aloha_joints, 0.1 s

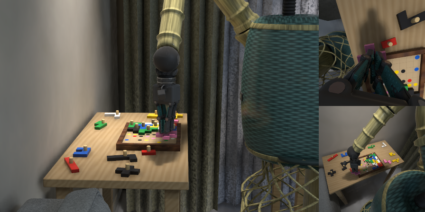R joints 145 -2 47 126 -44 -34 17, 464 116 93, 0 1 -100, 89 -45 -1, 6. Torso joints 497. Camera 407 1597 502, 5 -97 -22, -100 -5 0
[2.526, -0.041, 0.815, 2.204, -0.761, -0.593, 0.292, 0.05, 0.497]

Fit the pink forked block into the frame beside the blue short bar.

[2.606, -0.051, 0.715, 2.263, -0.652, -0.516, 0.508, 0.00, 0.497]
